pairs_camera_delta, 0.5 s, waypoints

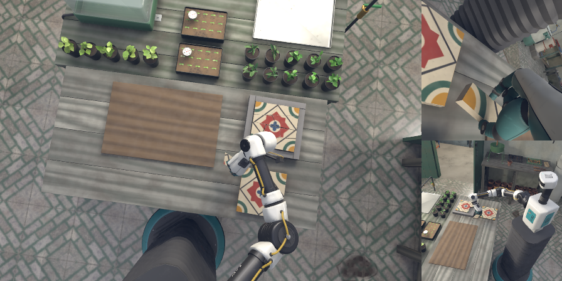R 102 101 1124, -24 -2 97, -50 86 -11, 23, tips 15 20 124, 16 71 125, 6 45 62, -10 43 56, -22 41 51. Base. Camera 2042, 0 -10 -99

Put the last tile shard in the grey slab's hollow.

position x=+0 y=+0 z=-1 rotation rx=+0.0 ry=+0.1 rz=+0.0 grip=-15 thumb thumb_x=+1 thumb_y=+20 thumb_z=-4 index index_x=+1 index_y=-19 index_z=-4 middle middle_x=+0 middle_y=+0 middle_z=+0 ring ring_x=+0 ring_y=+0 ring_z=+0 little little_x=+1 little_y=+0 little_z=+0 | base forward=+1 left=+0 turn_left=-2.7
